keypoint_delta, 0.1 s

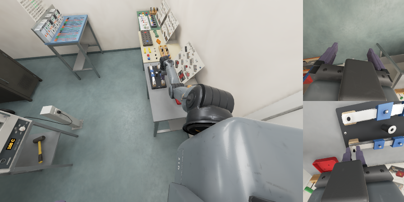R 112 783 726, 1 100 0, -19 0 98, 18. L -469 703 -243, 0 100 0, 22 0 98, 94. Base. Head -77 60. Camera 1754, 0 87 50, 100 0 0

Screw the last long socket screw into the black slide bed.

R510504501514501507483500493 L500500500 B500500500 E500500
